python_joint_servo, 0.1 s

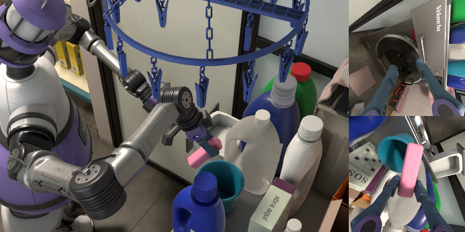R joints 136 45 -123 109 -86 71 61, 528 -249 321, 45 -7 -89, 4 100 -6, 33. L joints 29 51 -66 107 -146 14 -73, 481 130 -7, 58 -67 -46, 33 -33 89, 45. Torso joints 189. Camera 306 -1061 1415, 10 65 -76, 99 -17 -2
right.servo_j([2.367, 0.779, -2.141, 1.909, -1.494, 1.243, 1.068])
right.gripper.move(0.033)
left.servo_j([0.503, 0.898, -1.144, 1.874, -2.541, 0.246, -1.276])
left.gripper.move(0.045)
torso.move(0.189)

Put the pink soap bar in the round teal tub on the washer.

right.servo_j([2.366, 0.778, -2.179, 1.870, -1.602, 1.292, 1.269])
right.gripper.move(0.020)
left.servo_j([0.503, 0.897, -1.144, 1.873, -2.542, 0.247, -1.276])
